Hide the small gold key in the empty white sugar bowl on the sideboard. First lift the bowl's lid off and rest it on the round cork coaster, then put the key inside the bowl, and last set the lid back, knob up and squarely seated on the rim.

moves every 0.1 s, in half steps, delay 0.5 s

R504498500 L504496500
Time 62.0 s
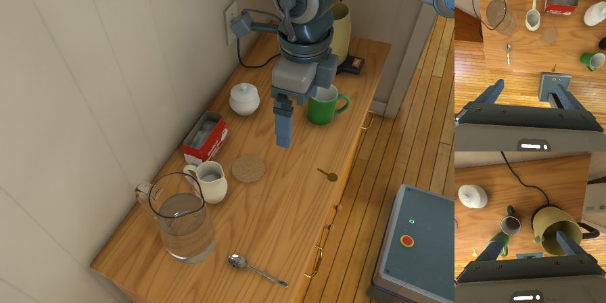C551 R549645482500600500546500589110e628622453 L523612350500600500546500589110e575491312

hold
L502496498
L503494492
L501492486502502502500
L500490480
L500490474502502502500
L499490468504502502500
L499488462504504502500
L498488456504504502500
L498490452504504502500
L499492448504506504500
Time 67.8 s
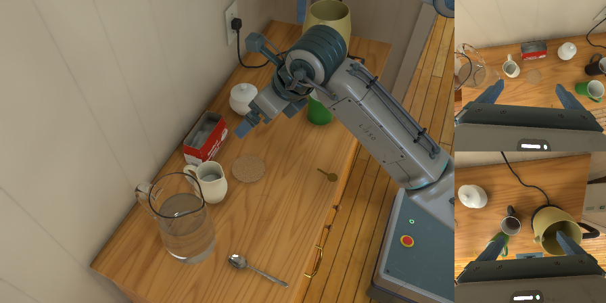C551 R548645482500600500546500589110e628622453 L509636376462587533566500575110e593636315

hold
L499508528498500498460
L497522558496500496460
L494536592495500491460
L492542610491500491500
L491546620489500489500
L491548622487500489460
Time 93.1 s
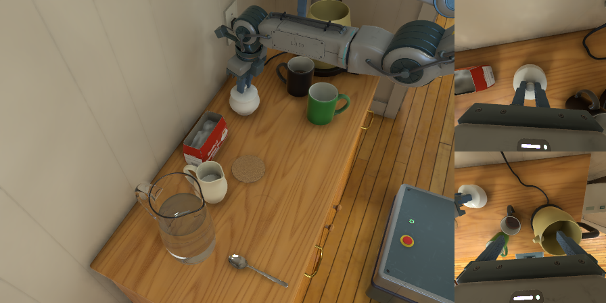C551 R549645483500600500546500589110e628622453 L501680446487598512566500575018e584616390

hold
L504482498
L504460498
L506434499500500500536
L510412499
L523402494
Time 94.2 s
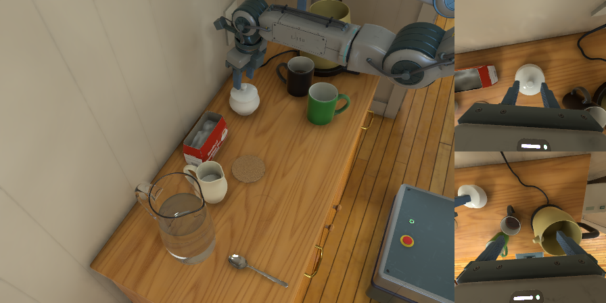C551 R549645483500600500546500589110e628622453 L501671446487598512566500575044e586618390

hold
hold
hold
hold
hold
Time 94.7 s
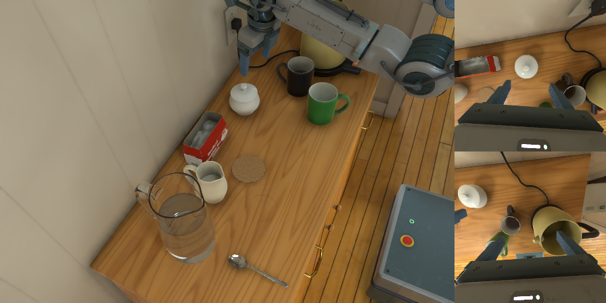C551 R549645483500600500546500589110e628622453 L511657443487598512566500575080e594625390

hold
hold
L502498500
hold
hold
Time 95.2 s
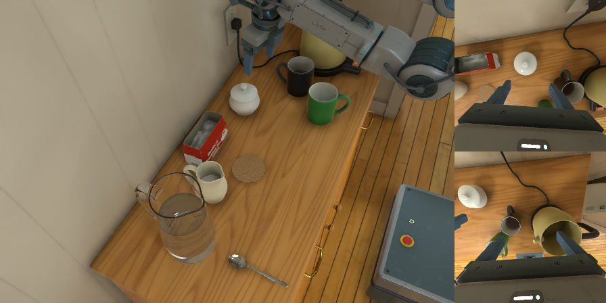C551 R549645483500600500546500589110e628622453 L512657443487599511566500575080e594625390

hold
hold
hold
hold
hold
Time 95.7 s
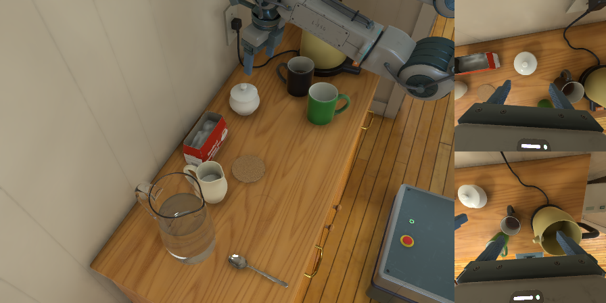C551 R549645483500600500546500589110e628622453 L512657443487599511566500575080e594625390

hold
hold
hold
hold
hold
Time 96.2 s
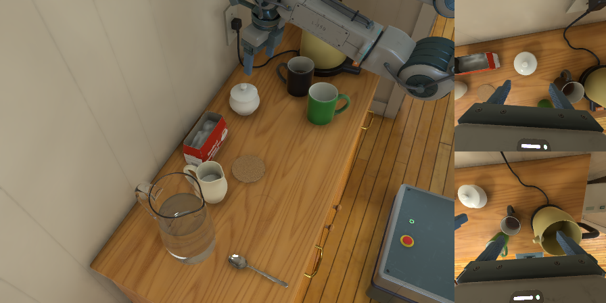C551 R549645483500600500546500589110e628622453 L512657443487599511566500575080e594625390

done
